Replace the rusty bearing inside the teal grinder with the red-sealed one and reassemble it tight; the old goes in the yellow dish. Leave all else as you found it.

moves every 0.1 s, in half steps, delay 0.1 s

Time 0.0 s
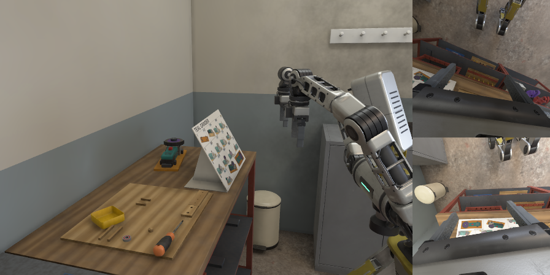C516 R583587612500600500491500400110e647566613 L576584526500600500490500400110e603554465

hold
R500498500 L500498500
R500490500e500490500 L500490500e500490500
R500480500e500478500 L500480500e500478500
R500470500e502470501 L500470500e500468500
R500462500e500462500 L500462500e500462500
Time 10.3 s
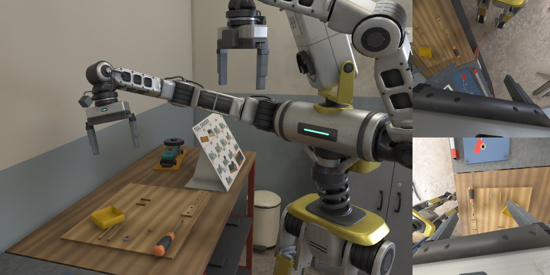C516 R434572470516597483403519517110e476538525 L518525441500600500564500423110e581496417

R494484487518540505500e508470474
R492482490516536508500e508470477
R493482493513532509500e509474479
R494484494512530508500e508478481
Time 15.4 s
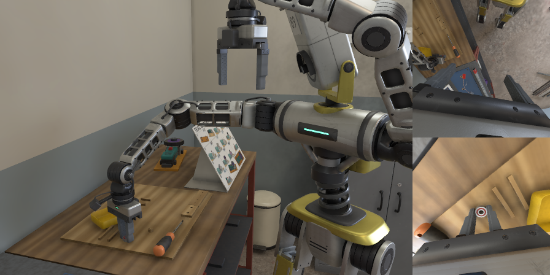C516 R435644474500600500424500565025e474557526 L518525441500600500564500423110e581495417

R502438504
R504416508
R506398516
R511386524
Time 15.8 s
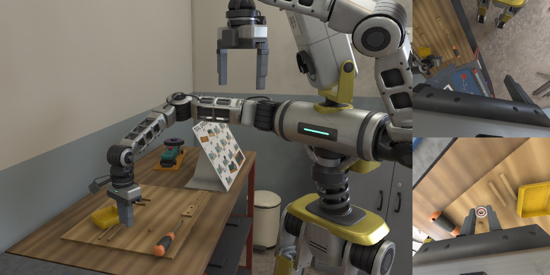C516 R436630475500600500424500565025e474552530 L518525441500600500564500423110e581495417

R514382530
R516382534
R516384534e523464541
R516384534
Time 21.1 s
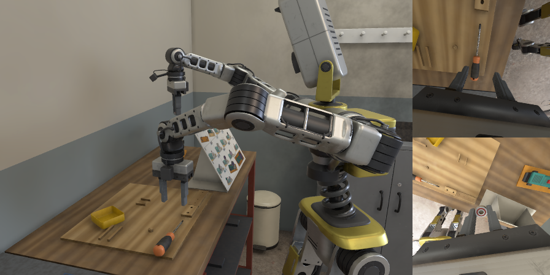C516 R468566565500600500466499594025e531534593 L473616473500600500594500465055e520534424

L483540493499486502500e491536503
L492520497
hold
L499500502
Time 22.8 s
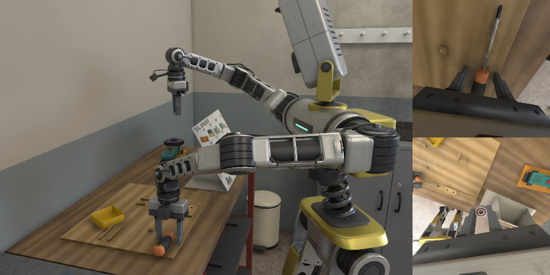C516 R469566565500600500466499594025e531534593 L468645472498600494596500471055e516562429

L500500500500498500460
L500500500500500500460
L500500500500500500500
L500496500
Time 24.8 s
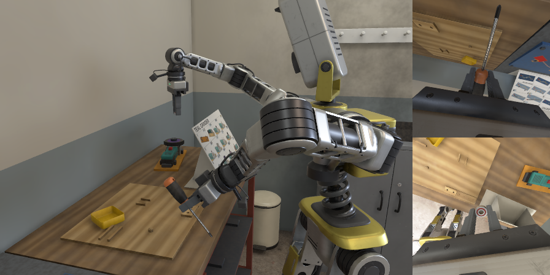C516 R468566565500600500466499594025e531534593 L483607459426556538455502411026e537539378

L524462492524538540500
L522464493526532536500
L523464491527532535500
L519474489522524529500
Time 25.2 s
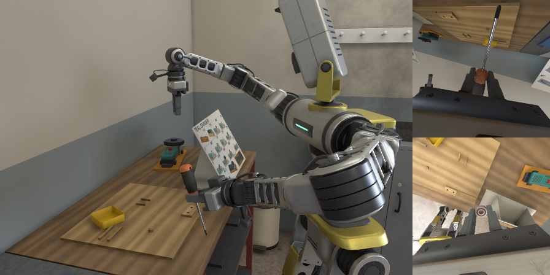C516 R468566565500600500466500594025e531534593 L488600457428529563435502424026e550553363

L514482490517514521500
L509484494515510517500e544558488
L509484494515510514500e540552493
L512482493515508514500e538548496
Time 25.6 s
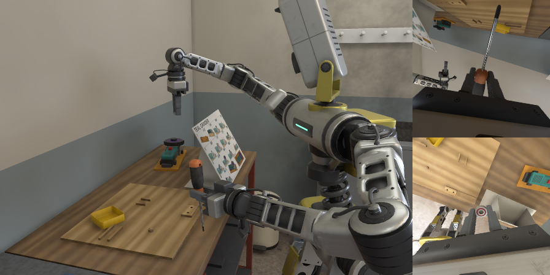C516 R468566565500600500466500594025e531534593 L491596455432510573427501432026e564569357

L509486494513506513500e527536499
L505494496507504507500
L502498501
hold
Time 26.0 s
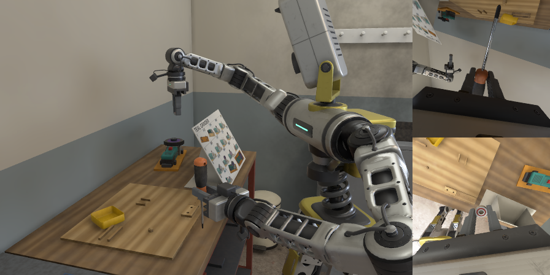C516 R468566565500600500466499594025e531534593 L492594454435500576424501435026e570576356

hold
B500500502
B500500508
B500500518
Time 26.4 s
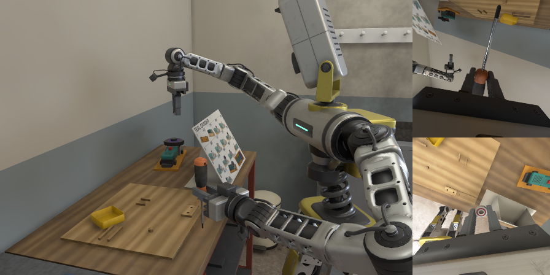C516 R468566564500600500465499594025e530534592 L493594453434500575425500434026e571576356

B500500530
R499500497 L501500498 B500500540
B500500549
R499500497 B500500558
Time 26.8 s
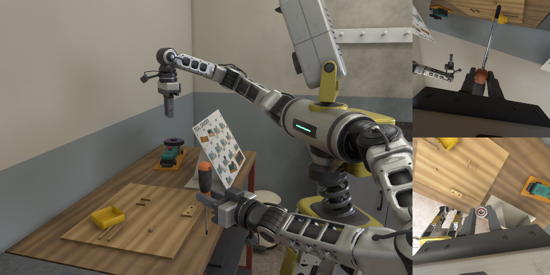C516 R461566552500600500456499590025e522534587 L496594444428500569431500428026e580576355

B500500565
L501500498 B500500571
B500500575
B500500578
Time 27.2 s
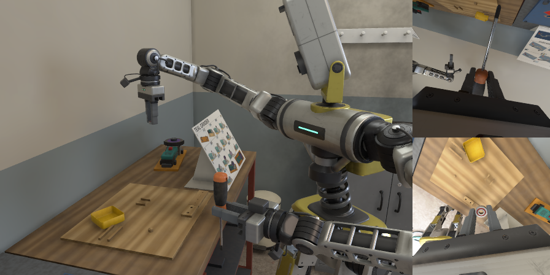C516 R448566519500600500437499578025e498534566 L507594423414500551449501414026e613576355

L500498500 B500500579
R499500497 B500500579
B500500577
R500498500 B500500574
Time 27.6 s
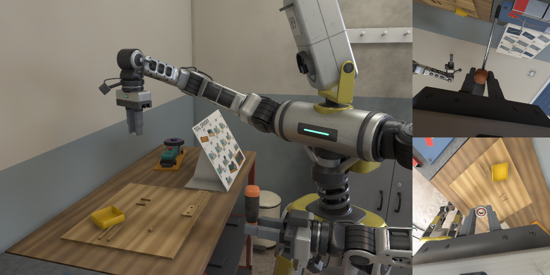C516 R443566484500600500420499560025e481534541 L524594404404500529471501404026e642576364

B500500569
B500500563
B500500555
B500500547
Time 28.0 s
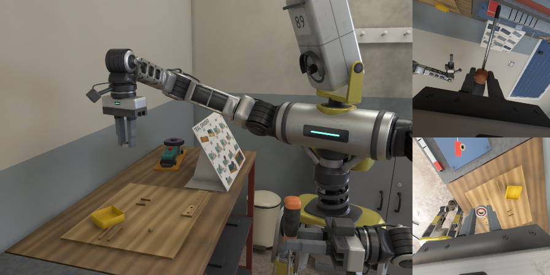C516 R446566455499600500410499544025e471534519 L540594392400500510490501400026e664576375

R501500503 L499500502 B500500537
B500500526
R498500503 B500500515
R498500503 L497500501
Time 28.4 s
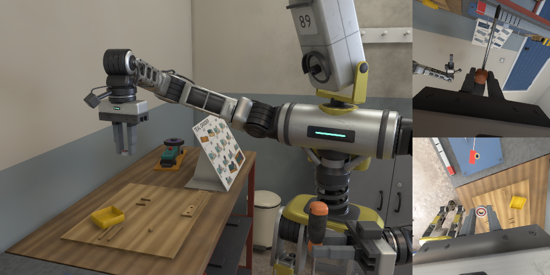C516 R449566443499600500407499536025e469534508 L548594388400500501499500400026e673576382

hold
hold
hold
hold
B497500502
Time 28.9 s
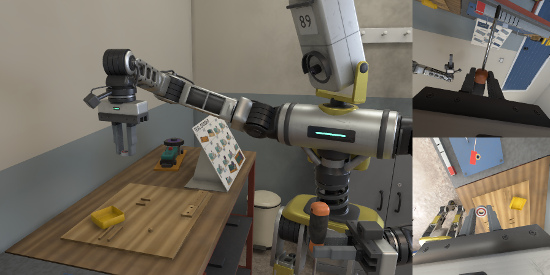C516 R449566443499600500407499536025e469534509 L548594388400500501499501400026e672576382

B490500507
B481500514
B471499520
B463499526
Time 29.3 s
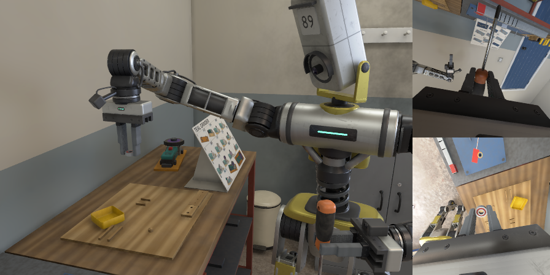C516 R454566444500600500405499533025e471534510 L555594393400500498502501400026e680576391

R502498501 B455499531
B448499536
B442498540
L502498501 B438497544
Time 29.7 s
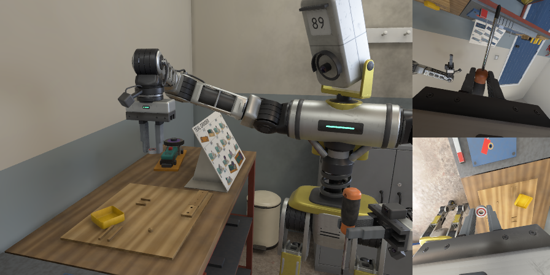C516 R469566449499600500403499522025e479534517 L575594409401500487513501401026e699576420

B435497546
B432497548
R500500500 L502500501 B430497549
R500500500 B430497549
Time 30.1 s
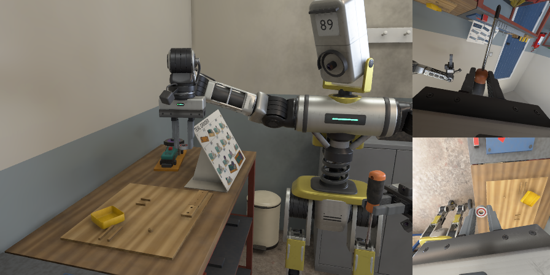C516 R488566458499600500400499508025e489534526 L599594433404500473527501404026e720576462

B432497548
B435497546
B438497543
B443498540
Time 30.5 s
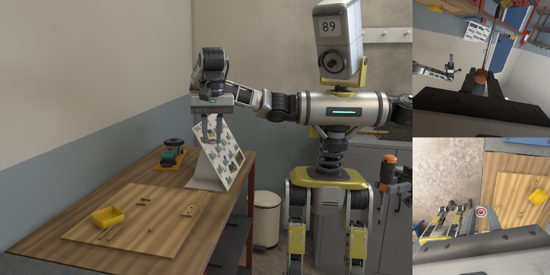C516 R504566468499600500400499496025e495534534 L616594457408500461539501408026e732576496

B449498536
B456499531
R498502499 L497500498 B463499526
B472500520
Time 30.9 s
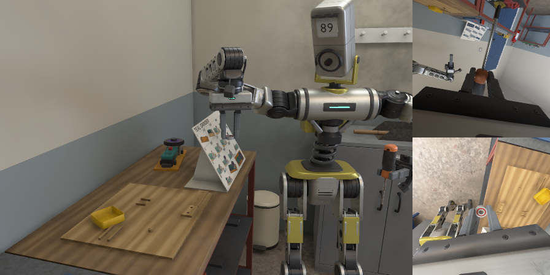C516 R516566478499600500401499485025e501534545 L630594481413500451549501413026e741576537

B481500514
R498500499 B490500507
hold
B499500500
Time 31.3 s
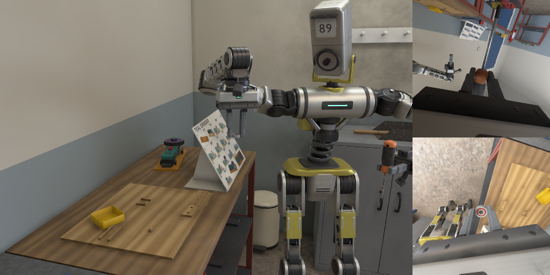C516 R519566481499600500402499482025e502534547 L632594486414500449551500414026e742576546

B499500501
R500500500 B497500502
B496500503
B495500504
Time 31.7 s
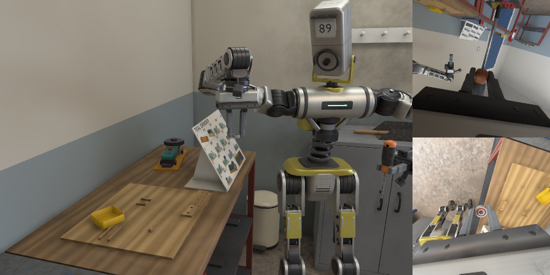C516 R519566481499600500402499482025e502534547 L632594487414500449551501414026e742576546

B494500504
B493500504
B493500505
B492500505
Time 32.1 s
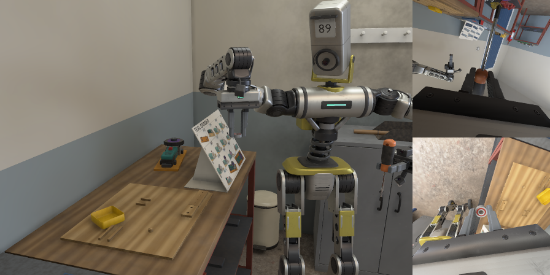C516 R520566483499600500402499480025e502534548 L634594490415500448552501415026e742576550

B492500506
B491500506
B491500507
B490500507
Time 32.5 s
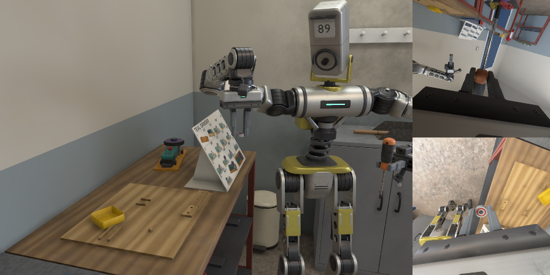C516 R522566484499600500402499479025e503534550 L635594493416500446554501416026e743576556

B490500507
B489500507
B489500507
B489500508
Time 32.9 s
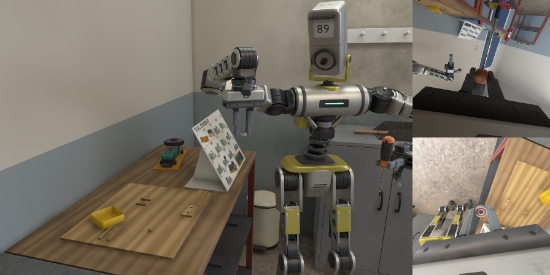C516 R525566487499600500403499476025e504534552 L638594499417500444556501417026e744576565

B490500508
B490500508
B489500507
B489500507
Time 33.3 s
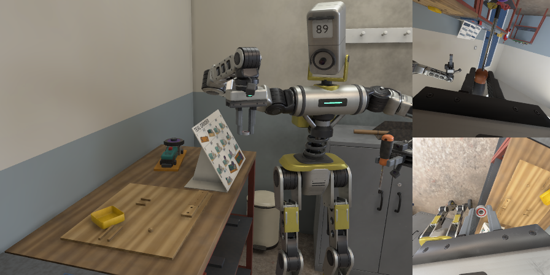C516 R527566489499600500403499474025e505534554 L640594504419500442558501419026e744576572

B490500507
B490500507
B491500507
B491499506
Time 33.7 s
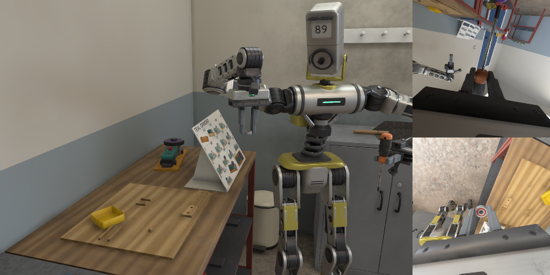C516 R529566492499600500404499472025e505534556 L641594509420500440560501420026e744576579

B492499505
L498500499 B492500505
B493501505
B494500505
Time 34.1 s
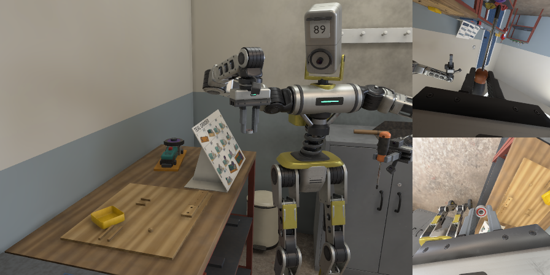C516 R531566494500600500404499470025e506534558 L642594512421500439561500421026e744576584

B495500504
B496500503
B497500502
B497500502
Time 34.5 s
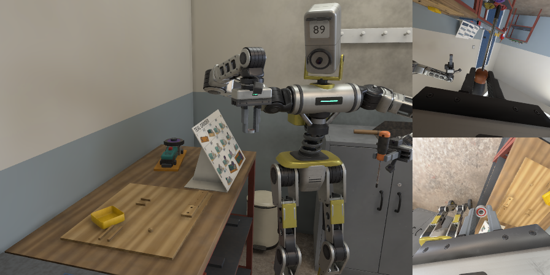C516 R532566495499600500405499470025e506534558 L643594514421500438562501421026e744576587

R500500500
hold
hold
hold
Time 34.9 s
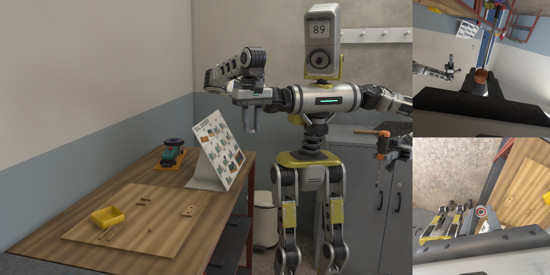C516 R532566495499600500405499469025e506534559 L643594515421500438562501421026e744576588

hold
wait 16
B500500495
B500500486
B500500474
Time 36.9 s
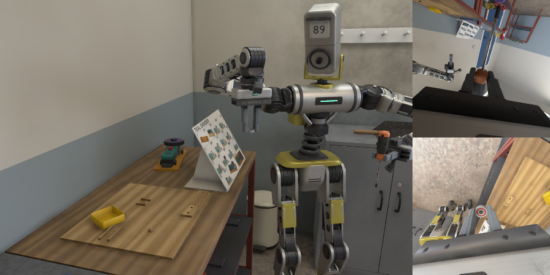C516 R530566497499600500404499471025e505534561 L642594514420500440560501420026e744576586

R497500501 B500500463
L497500501 B500500453
R499500502 B500500444
R499500502 B500500437
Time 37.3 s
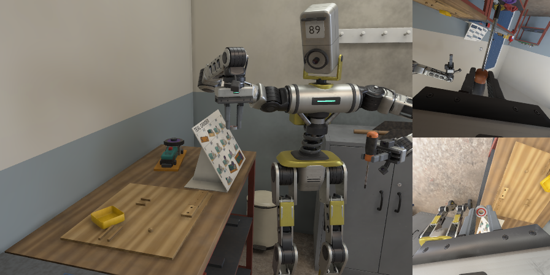C516 R514566510499600500401499484025e499534577 L627594512413500451549501413026e738576569

B500500430
R499500502 B500500426
B500500423
B500500421
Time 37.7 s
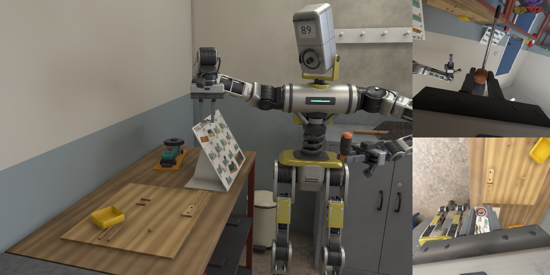C516 R493566536499600500400500506025e493534604 L604594513404500471529501404026e725576544

B500500421
B500500423
L500500500 B500500426
B500500431
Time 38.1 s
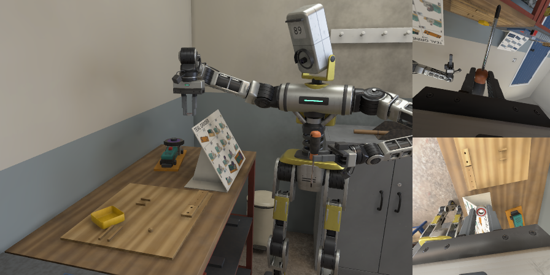C516 R478566567499600500404500529025e493534634 L581594520400500494506501400026e706576522

B500500438
B500500447
B500500456
B500500465
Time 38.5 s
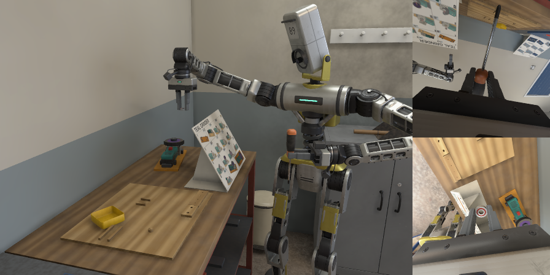C516 R472566591499600500411500545025e498534655 L565594527401500511489501401026e689576509

R501500498 L501498498 B500500475
B500500487
R501500496 L503500499
L503500499
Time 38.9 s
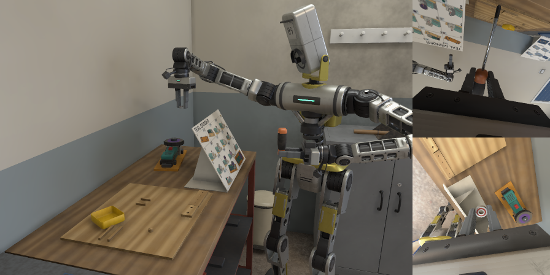C516 R471566598499600500413500549025e500534660 L561594530401500516484500401026e683576505

hold
hold
hold
R490516515500506500500
R479534532500514500500
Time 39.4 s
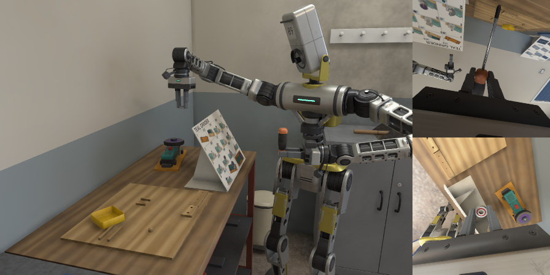C516 R471566598499600500413499549025e500535661 L561594530401500515485500401026e684576506

R468554553500524500500
R459566566500530500500
R457572580500534500500
R462572590500536500500
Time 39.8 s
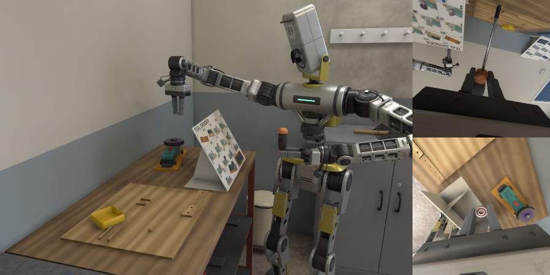C516 R463578610500600500424500565025e501544670 L561594530401500515485501401026e684576505

R473568599500536500500
R482562608500538500500
R491554612500538500500
R499546614502536501500
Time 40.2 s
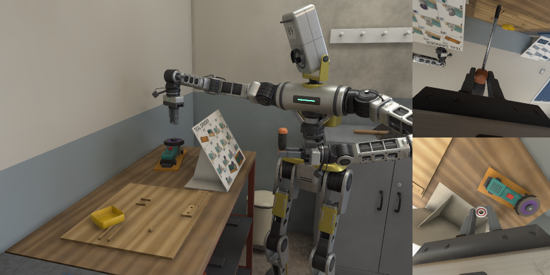C516 R458593632500600500445500583025e507558685 L561594530401500515485501401026e684576505

R502544616502536501500
R502544616501536498500
R502544616501536498500e550534545
R502544616500536500500e554514545
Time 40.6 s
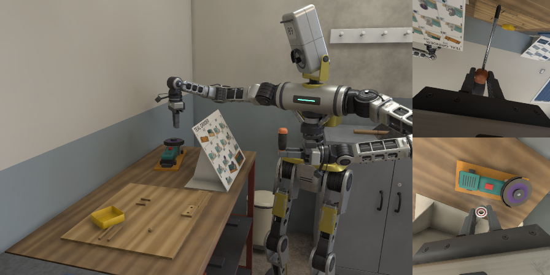C516 R458603657500600500469500595025e518568696 L561594530401500515485501401026e684577505

R503542619502536501500e550504540
R501542618502534501500e544508531
R501542611500534500500e533512522
R502538599500532500500e526512515
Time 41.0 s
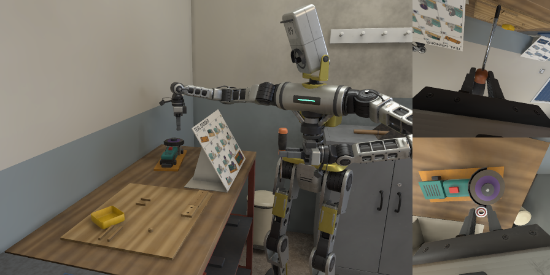C516 R458611680500600500492500600025e526570702 L561594530401500515485501401026e684576506

R504530582502524501500e518512509
R502522559502518501500
R501512532
hold
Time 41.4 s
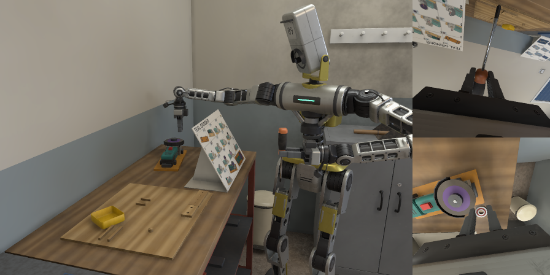C516 R459618699500600500513500599025e530572704 L561594530401500515485500401026e684576506

R500500500500500500500
hold
R502500501
R512500510
R530502524
